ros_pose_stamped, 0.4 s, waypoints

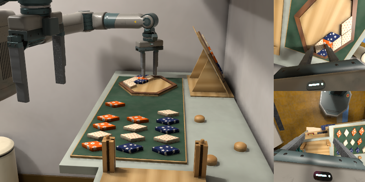R 475 -216 263, 0 0 -100, 0 100 0, 128. L 414 694 50, 0 0 -100, -71 -70 0, 52. Base. Camera 940 -812 500, -35 88 -32, 93 37 0
right_pose: {position: {x: 0.4746, y: -0.2163, z: 0.2633}, orientation: {x: 0.000, y: -1.000, z: 0.000, w: 0.002}}
right_gripper: {position: 0.1280}
left_pose: {position: {x: 0.4139, y: 0.6939, z: 0.0503}, orientation: {x: -0.922, y: 0.388, z: 0.000, w: 0.002}}
left_gripper: {position: 0.0518}
base: {forward: 0.0000, left: 0.0000, turn_left: 0.000}

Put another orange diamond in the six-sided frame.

right_pose: {position: {x: 0.4745, y: -0.2163, z: 0.2634}, orientation: {x: 0.000, y: -1.000, z: 0.000, w: 0.002}}
left_pose: {position: {x: 0.4095, y: 0.5916, z: 0.0597}, orientation: {x: -0.810, y: 0.586, z: 0.001, w: -0.002}}
